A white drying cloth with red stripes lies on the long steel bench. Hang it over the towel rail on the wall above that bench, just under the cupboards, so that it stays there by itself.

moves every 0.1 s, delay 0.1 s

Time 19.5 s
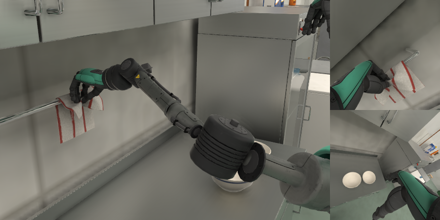C520 R617535512500600499475500597096t515488623i521606624m504606625r487607622l472604602e687540471 L443578491451582529571557459000t514458624i522447626m503448626r488453622l472451609e529573398

hold
hold
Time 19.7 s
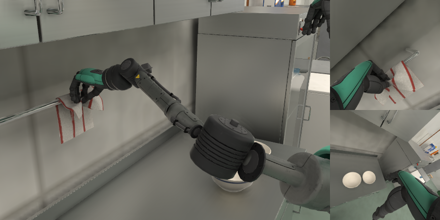C520 R617535512500600499475500597096t515488623i521606624m504606625r487607622l472604602e687540471 L443578491451582529571557459000t514458624i522447626m503448626r488453622l472451609e529573398

L502507499
L504515497
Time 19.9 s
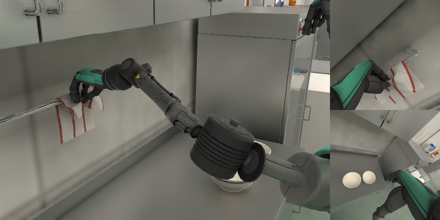C520 R617535512500600499475500597096t515488623i521606624m504606625r487607622l472604602e687540471 L443578491451582529571557459000t514458624i522447626m503448626r488453622l472451609e529573398

L505519497
L504517498
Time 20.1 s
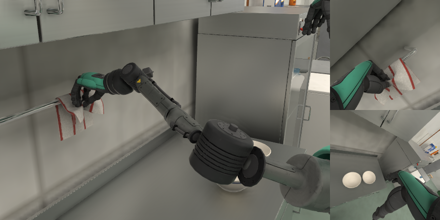C520 R617535512500600499475500597096t515488623i521606624m504606625r487607622l472604602e687540471 L444582491451582529571557459000t514458624i522447626m503448626r488453622l472451609e529575396

L503510499
hold
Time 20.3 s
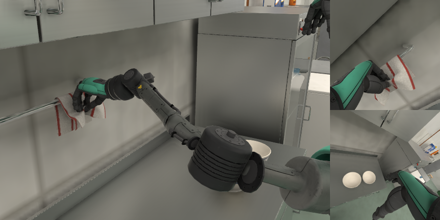C520 R617535512500600499475500597096t515488623i521606624m504606625r487607622l472604602e687540471 L444586490451582529571557459000t514458624i522447626m503448626r488453622l472451609e528577395

hold
hold
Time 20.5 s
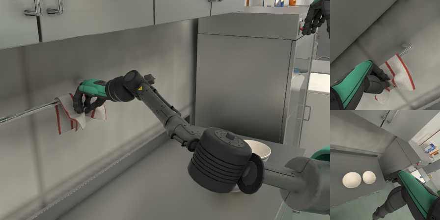C520 R617535512500600499475500597096t515488623i521606624m504606625r487607622l472604602e687540471 L445586490451582529571557459000t514458624i522447626m503448626r488453622l472451609e528578394

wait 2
L500499499
hold
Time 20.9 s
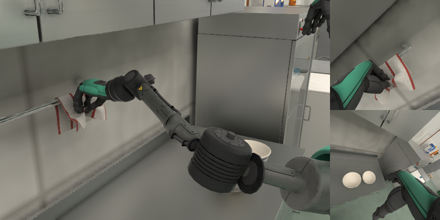C520 R617535512500600499475500597096t515488623i521606624m504606625r487607622l472604602e687540471 L445586490451582529571557459000t514458624i522447626m503448626r488453622l472451609e528578394

L500499499
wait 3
Lt500496497i497525488
Lt496520502
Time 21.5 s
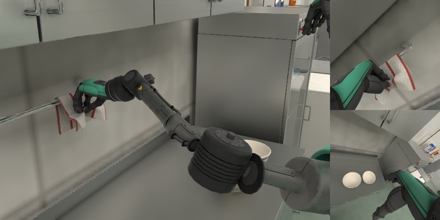C520 R617535512500600499475500597096t515488623i521606624m504606625r487607622l472604602e687540471 L445586490451582529571557459000t514458624i522447626m503448626r488453622l472451609e528578394

Lt494532502
Lt494534499
